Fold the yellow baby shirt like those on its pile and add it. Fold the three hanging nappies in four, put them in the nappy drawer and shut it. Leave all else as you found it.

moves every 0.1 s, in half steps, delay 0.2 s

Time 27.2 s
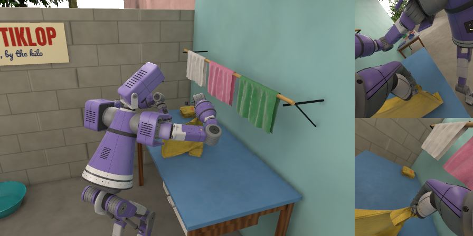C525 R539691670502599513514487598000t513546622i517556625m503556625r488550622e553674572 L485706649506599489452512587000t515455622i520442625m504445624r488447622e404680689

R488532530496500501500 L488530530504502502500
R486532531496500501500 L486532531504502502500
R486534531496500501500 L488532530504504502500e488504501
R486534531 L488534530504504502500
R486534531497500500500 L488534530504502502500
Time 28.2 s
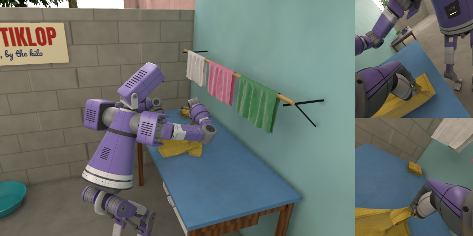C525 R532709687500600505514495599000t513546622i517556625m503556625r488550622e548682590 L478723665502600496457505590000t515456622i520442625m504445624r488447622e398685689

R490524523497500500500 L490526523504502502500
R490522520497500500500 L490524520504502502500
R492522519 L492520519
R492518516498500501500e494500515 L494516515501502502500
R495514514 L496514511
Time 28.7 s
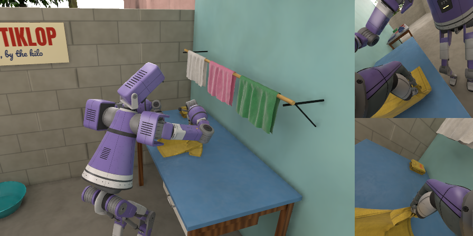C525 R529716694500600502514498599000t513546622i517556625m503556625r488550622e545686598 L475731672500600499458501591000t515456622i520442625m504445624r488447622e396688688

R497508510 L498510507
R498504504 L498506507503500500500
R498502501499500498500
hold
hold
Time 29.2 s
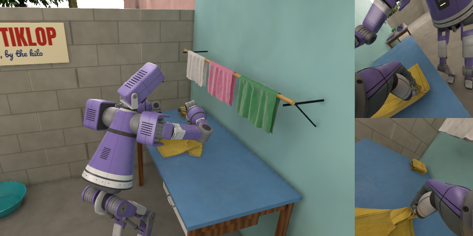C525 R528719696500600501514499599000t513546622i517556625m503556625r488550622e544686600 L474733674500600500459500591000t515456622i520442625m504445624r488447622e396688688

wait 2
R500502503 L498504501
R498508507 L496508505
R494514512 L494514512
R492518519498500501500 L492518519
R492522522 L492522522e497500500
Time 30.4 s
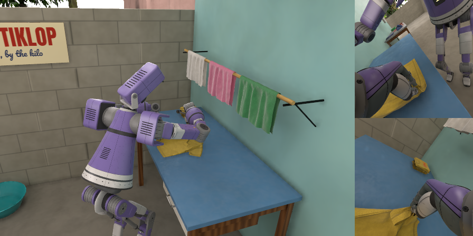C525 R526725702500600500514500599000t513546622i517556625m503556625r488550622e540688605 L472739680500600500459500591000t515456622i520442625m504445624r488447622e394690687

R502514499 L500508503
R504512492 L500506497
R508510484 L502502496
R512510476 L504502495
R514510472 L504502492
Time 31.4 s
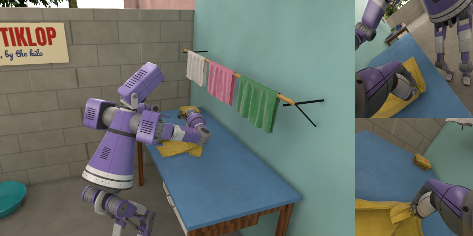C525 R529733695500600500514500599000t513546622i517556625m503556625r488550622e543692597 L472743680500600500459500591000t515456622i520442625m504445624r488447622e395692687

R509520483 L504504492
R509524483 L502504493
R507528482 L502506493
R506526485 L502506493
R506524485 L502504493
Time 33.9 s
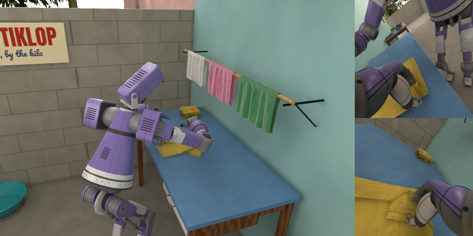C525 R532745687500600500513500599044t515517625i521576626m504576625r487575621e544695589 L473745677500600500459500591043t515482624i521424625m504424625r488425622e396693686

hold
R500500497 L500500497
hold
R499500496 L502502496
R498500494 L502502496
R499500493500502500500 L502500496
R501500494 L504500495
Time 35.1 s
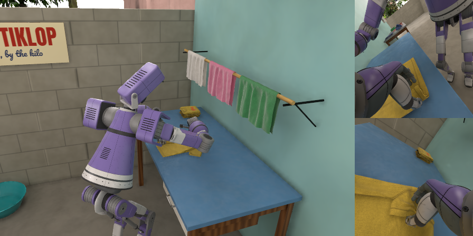C525 R532745684500600500514500599044t515517625i521576625m504576625r488577621e545695587 L474745675500600500459500591044t515483624i521424625m504424625r488423622e396694686

R499500496 L502500493
L502500493
R500500497
R500498497 L502500496
R500494500e504490502 L502496496
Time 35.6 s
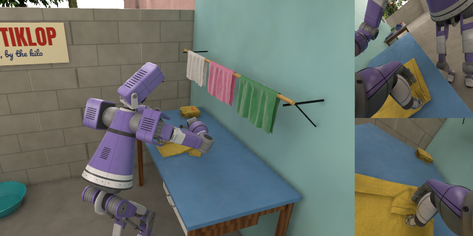C525 R532745683500600500514500599044t515517625i521576625m504576625r488577621e545695585 L475745673500600500459500591044t515483624i521424625m504424625r488423622e396694686

R500490500 L502490496
R500486500 L502486496
R500480497 L502478496
R502470496 L504470495e502480509
R502462493 L504462495
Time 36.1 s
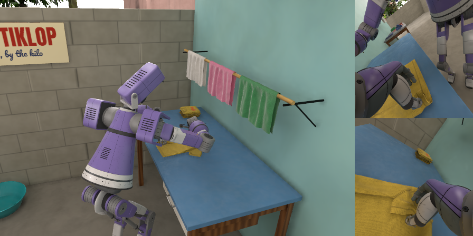C525 R532743683500600500514500599044t515517625i521576625m504576625r488577621e546694585 L475744672500600500459500591044t515483624i521424625m504424625r488423622e397693686

R504454489 L502454493
R506454485 L501456492
R506462485 L504466492
R507472480 L504476489
R511478471 L506484485
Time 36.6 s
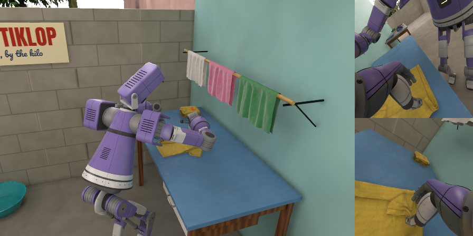C525 R533732680500600501514499599044t515517625i521576625m504576625r488577621e548690583 L476733670500600500459500591044t515483624i521424625m504424625r488423622e397688688

R513482462 L507490480
R517484454 L509492473
R520486447 L510494470
R522488440 L510494467
R522488437 L510494467
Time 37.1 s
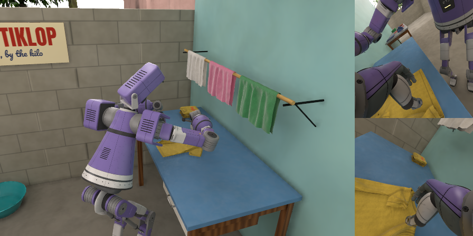C525 R536726672500600501514499599044t515517625i521576625m504576625r488577621e550686575 L478729665500600500459500591044t515483624i521424625m504424625r488423622e398687688

R524488433 L510494464
R524490439 L509496465
R523492442 L510496467
R518494448 L509496473
R516494452 L508498474
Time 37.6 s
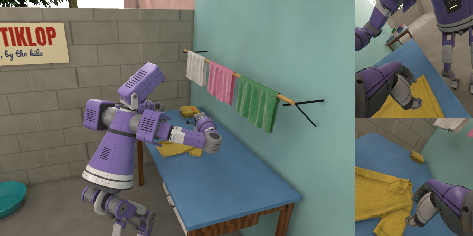C525 R542723653500600501514499599044t515517625i521576625m504576625r488577621e551675553 L481727655500600500459500591044t515483624i521424625m504424625r488423622e402688687

R513496465 L505498481
R510498477 L503498488e506492501
R504500489 L501500494
L502500499
hold
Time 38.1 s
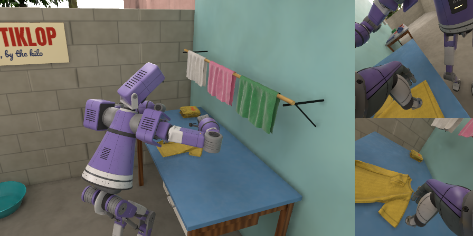C525 R546722644500600501514499599044t515517625i521576625m504576625r488577621e549669545 L482727650500600500459500591044t515483624i521424625m504424625r488423622e404687687

L500500500
Rt500502500i500499500m500499500r500499500 Lt500498500m500501500r500502500
R500502500t500505500i500495500m500495500r500495500 L500502497t500495500i500504500m500505500r500506500
R497506500500496500500 L503504490t500495500
R493514501500492500500i500499500m500500501 L507510482t500496500i500504500m500505500r500504500
R488520501500490500500t501510498i500495499m500498500 L509514475t500501500i500499500m500499500
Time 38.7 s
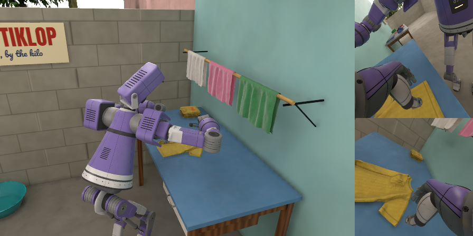C525 R546722643500600500514500599037t515521625i521573625m504573625r488574621e549669545 L482727649500600500459500591038t515480624i521426625m504427625r488427622e404687687

R486526501500488500500t500501500i500499500m500499500r500499500 L510518470t500491498i500505499m500502499r500501500
R484530502498488501500 L510520467t500498500i500503500m500502500
R484532502498488501500 L508522468501500502500t500493499i500503500
R484532502500488500500 L510524470t500503501i500498501m500499501
R487532500500490500500 L507524477i500499501m500499501
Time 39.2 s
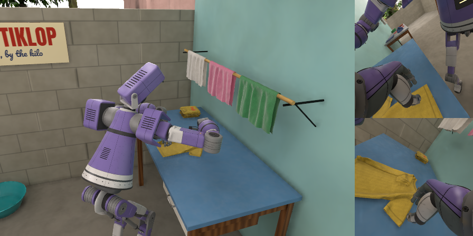C525 R542728644500600500504500600032t515524625i521570625m504572625r488571621e549672546 L485732642500600500459500591028t515474624i521431625m504430625r488430622e408690685

R491530502500492500500 L504522482i500500501m500501500
R494530502 L503522490i500501500m500501500
R497530500 L502524496
R497530500 L500526500
R498530501 L500526500
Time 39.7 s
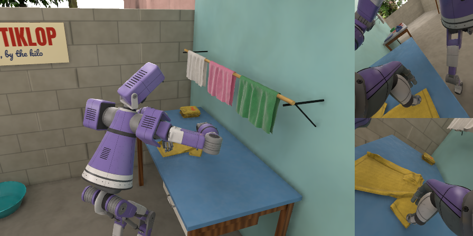C525 R540736644500600500497500600033t515523625i521571625m504572625r488571621e550674547 L486737637499600500459499591030t515476624i521430626m504431626r488430622e410693683

R498524501 L498522501
R500518500 L500516500
R500510500 L501508502
hold
L500500500
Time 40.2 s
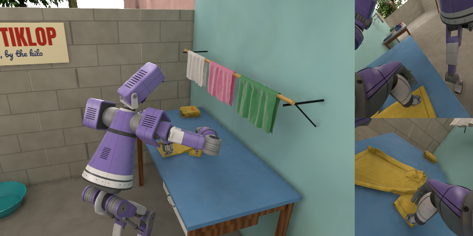C525 R539743644500600500497500600033t515523625i521571625m504572625r488571621e549677548 L486743637499600500459499591030t515476624i521431626m504431626r488430622e409696682

hold
hold
R502508499 L500508500
R502518499 L500518500
R500524500 L500524500
R498526501 L500524500
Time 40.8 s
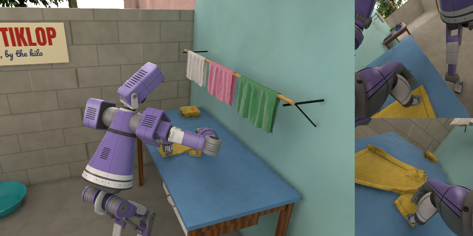C525 R540745644500600500497500600033t515523625i521571625m504572625r488571621e549678549 L486745637499600500459500591030t515476624i521431626m504431626r488430622e409697682

R500520500 L500518500
R500512500 L500512500
R500510497 L500510500
Rt500499500 L500508500
R500508497i500502501
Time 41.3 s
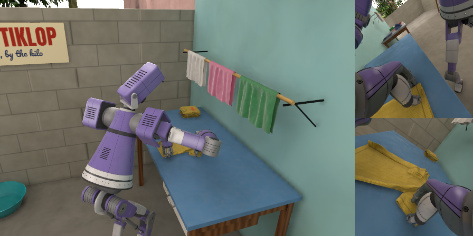C525 R539748644500600500497500600032t515523625i521570625m504571625r488571621e549679549 L486749637500600501459499591030t515476624i521431626m504431626r488430622e409699681

L500506500
R502506499 Lt499499501
hold
Ri501502500
Rt500501500i501499500m500499501r500499500 L498506501t499498500i500502500m500501500r500502500
R500506500t500503499i500498500r500494500
R498506501t501513497i500493499m500497499 L500506503t500497500m500502500
R498506501t502524493i499487497m500494498r500495500 L500506503t500494498i500503499m500502499r500505500
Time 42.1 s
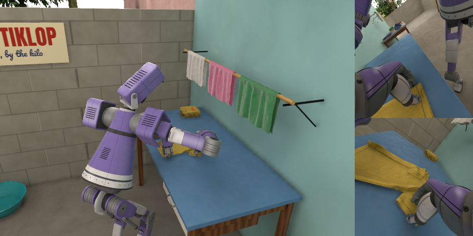C525 R539748644500600501497499600032t515523625i521570625m504570625r488571621e549679549 L486748637499600501459499591029t515475625i521432626m504431626r488431622e409699681

R501506502t503529489i499483494m500492497 L498506504t501487497i500507499m500504499r500506500
R501504502t502522491i499486495m500493498r500497500 L497504502t502479494i499511497m500506498
R500504503t502513495i500490497m500495499r500497500 L497504502t503473489i499515495m500508497
R501504504t502514495i500488497m500496500r500497500 Lt502478490i499513495m500508497r500503500
Rt502514494i500487496m500496500r500497500 L500502503t502484493i500511496r500503500
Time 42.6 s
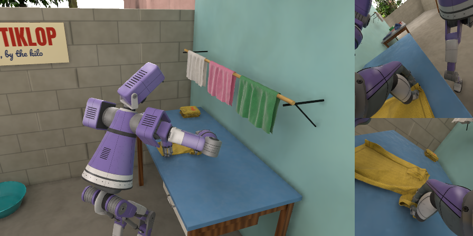C525 R539749645500600500497500600000t516545619i520559623m504561622r488563621e549680550 L486749638499600501459499591004t516458621i520442623m504437624r488437622e409699681

R500506503t502516493i499486495m500495499r500496500 L499504506t502484493i500512496r500503500
R500506503i499485495m500495499r500496500 L499506506t502483492i500514495m500504499r500503500
R501506504t502517492i500484495 L499508506t502483492m501505499
R501508504t502518492m501496499r500498500 L498508507i499516494r500502500
R501508504t502519491i499483494m501496499r500498500 Lt502482491m500506498r500502500
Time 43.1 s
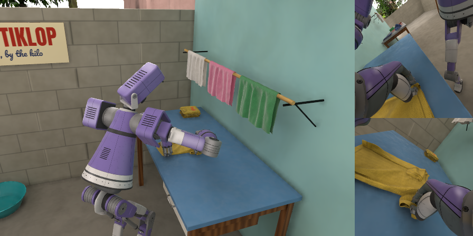C525 R539749646500600500497500600000t516545620i521558624m504557623r488557621e549680551 L485749639500600500459500591000t517454620i521440624m504442623r488442622e408699681

R500506503t502520490i498483493m500496498r500498500 L498506507i500517494m500506498
R500508503t502521490i499482493m500495498r500498500 L499506508i500517494
R501506504 L498508507r500501500
Rr500499500 Lt502481491i499517494m500506498
Rt502521489i498481492r500499500 L499506506r500501500
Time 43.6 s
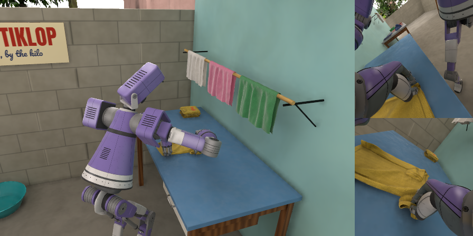C525 R539748647500600500497500600000t517545621i522558625m504555623r488555621e549681551 L485749639500600500459500591000t517454620i521441624m504443623r488444622e408699681

Rm500495498r500499500 Lt502480490i499518493r500501500
Rt502521489r500499500 Li498519493m501507498r500502500
hold
Ri495483493r500499500 Lt502479489
Rt502521489 Li500519492m500507497r500502500
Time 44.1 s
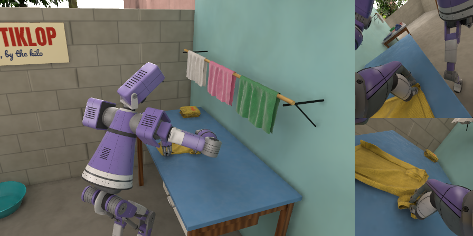C525 R539748647500600500497500600000t517545621i525557625m504555623r488553621e549681552 L485749640500600499459500591000t516455621i520441625m504444624r488446622e407699681

Lt503478489
Rt502522489i496482492m501495498
hold
Li499520492
R500504500m500494498r500499500 L497506502500500500500
R498498501496498498500 L497504502499500498500t501478488
R498486504493496498500 L497498502496500498500t500477488
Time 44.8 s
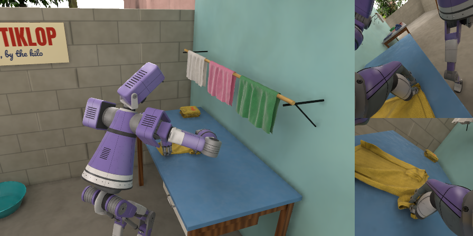C525 R539748647500600500497500600000t517546621i525557625m505555623r488552621e549681552 L485749640500600500459500591000t518454621i524442625m504446624r488448622e407699681

R496474505492494496500t502522489 L495492504495500496500
R496466508492494496500 L496484505492500496500m501505497r500501500
R496462508489494496500i494481492 L495482504492500496500
R496462511488492497500t502522488m500494497 L496484505489500496500i494519492
R494466512489492496500r500499500 L496486505489500496500
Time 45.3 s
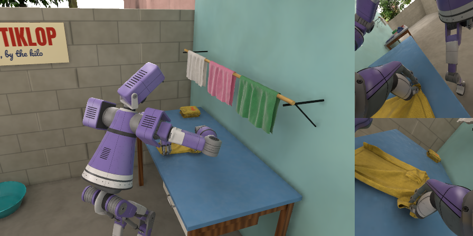C525 R539743648503600494493507600000t517546621i525557625m504554624r488551621e550681555 L484747641503600494459506591000t519454621i526442625m504447623r488448622e404700682

R494468515489492496500i503478491m501493497 L495490506489500496500m500506498
R492468519488490497500 L495490509488500494500
R489472529486490495500 L495492514488500494500
R487472538485490497500 L495492516488500494500t501477488m500506497
R486474544485488497500t504523488 L492494516486500495500
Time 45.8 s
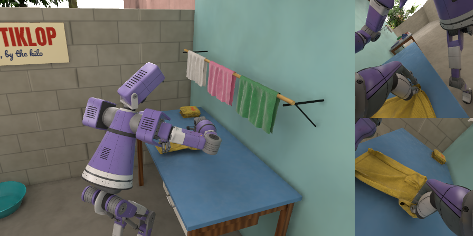C525 R537734651506599484486516598000t514546621i517559626m503555624r488551621e551682562 L483743642507599485460516590000t518454621i524442626m504447624r488449622e401701682

R485474547485488497500 L492494519485500494500i496520492r500501500
R484480545486488498500 L492496519486500495500
R484488545486488498500 L492498516486500495500
R483496543485488497500 L494500515488500494500t500476487m501506497
R485502542485488497500i502477491 L494502515488500494500i491518492
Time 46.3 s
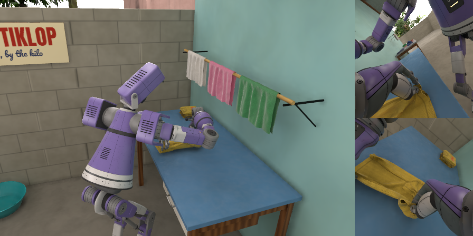C525 R533727663511595471475531592000t515546621i517559626m504555624r488550621e549685586 L482741646512595472461531587000t519454622i528444626m504447624r488450622e396704681

R485510542486488498500 L494504515489500496500
R485516542486488498500 L495504514489500496500
R486520541484488499500m501493496r500499500 L494506512489500496500i498522491
R485522539484490499500 L494506512489500496500i500522490
R485524537487490500500 L494506512489500496500
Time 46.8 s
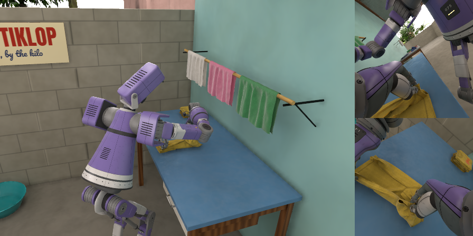C525 R530728673517590460467543584000t517547621i523558626m504554624r488550621e543685601 L480742650516591462463541583000t517453621i520441626m504447624r488450622e395706679

R489522531489492499500 L497506510490500497500m500507497
R491522527489492499500 L496506508493500498500
R491522525487492500500 L497506510493500498500
R492526522487494500500 L497506510492500496500t503477488
R493528520488494497500 L496508508492500496500
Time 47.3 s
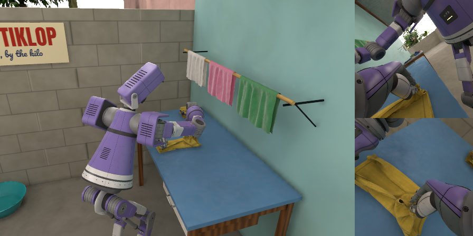C525 R527734682520584450460554574000t517547621i523558626m504554624r488550621e534685617 L479743652519587454464550579000t516453621i519441626m503447624r488450622e394709678

R495528519489494499500 L498508507495500496500
R495524516492494499500 L498506507496500498500
R494520512493496498500 L496506505496500498500
R496514508494498499500 L498504504497500500500
hold
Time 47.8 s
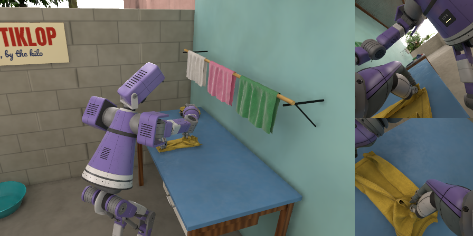C525 R525741687524578442456562565000t517547621i523557626m504554624r488550621e523685628 L478745654522583449466555576000t516453622i519441626m503447624r488450622e395711677

R501502502
hold
hold
hold
Rt501517492i497483493m500496498r500503501 Lt502483491i501518492m501503498r499498500
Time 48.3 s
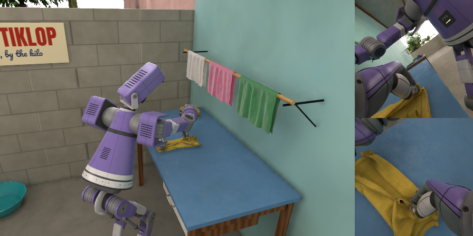C525 R525743688524576440456564563000t517547621i523557626m504554624r488550621e519684631 L478745655522583448466556575000t516453622i519441626m503447624r488450622e395711676

R500500500t500499499i497497497m500506500r499511501 Lt500501499i502505497m501494500r499489500
Rt499481503i498510499m500513501r500516501 Lt499519503i502493499m501487501r500485500
Rt499477503i498512499m500514501r500516499 Lt498524503i501490499m500486501r501483500
Rt499479503i500512500m500511501 Lt499522502i500488500m500488501r501491500
Rt499491501i500505500m500505500r500505499 Lt500510501i500495501m500495501r500495500
Ri500501500r500502500 Lt500502500i500499500
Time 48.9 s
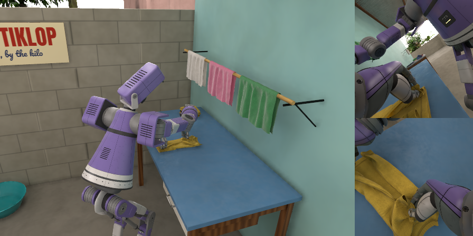C525 R525743688524576440456564563018t516532624i521565625m504565625r487565622e519684631 L478745655522583448466556575017t515468624i521435625m504435625r487435622e395711676

hold
R498498501 L498500501
L498498501e499494506
R500496503 L498496501
R500496503 L500496503
R498496504
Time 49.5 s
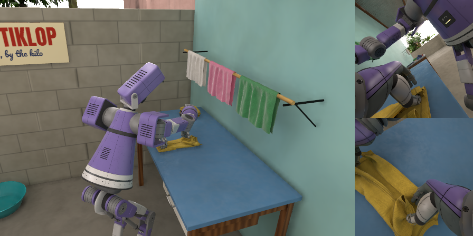C525 R525742688524576440456564563032t515523625i521570625m504570625r487570621e519684631 L478745655522583448466556575031t515476624i521430625m504430626r487430622e395710677

R497496502 L500498503
R498496504 L498498504
R498496504 L498496504
R498496504 L498498504
R498498504 L498498504
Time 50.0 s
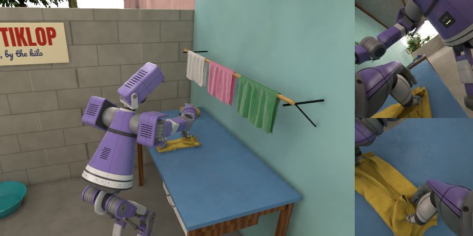C525 R524741689524576440456564563032t515523625i521570625m504570625r487570621e518683632 L478744656522583448466556575031t515477624i521430625m504430626r487430622e394710677

R498498507503500500500 L496500505
R496498511506500501500 L496500508503500500500
R494498515510500503500 L495502509505502504500
R492498519514502505500 L494502512508502504500
R492500519518504507500 L494502515511500504500
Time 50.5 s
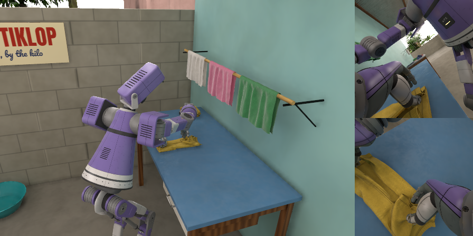C525 R523741691524578442455562565032t515523625i521570625m504570625r487570621e517683633 L477744657521583449466555576031t515477624i521430625m504430626r487430622e394709678

R492500519520504507500 L495502516512500506500
R494498515523504507500e535508473 L494502515512500506500
R497498510522504506500r500501500 L493500513512500506500
R500492503522506506500 L494494512515500506500
R500484500522508506500 L495486509515500506500i500499500r500499500
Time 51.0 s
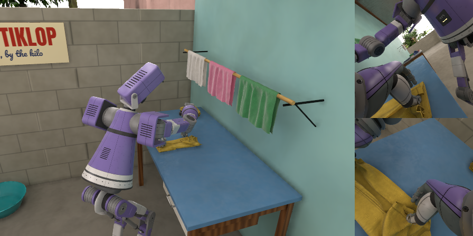C525 R521741697518588455455548575032t515523625i521570625m504570625r487570621e522685628 L475745661517588457464547581031t515477624i521430625m504430626r487430622e393706680

R500472497522510506500 L496474508515500506500
R499462496522510506500i500501500m500501500 L496466508515500506500t500501500m500499499
R499460496519510505500 L496464508515500506500
R499466496516510505500 L495466506512500506500m500499500e497468515
R498476494514510505500 L495474509511498504500
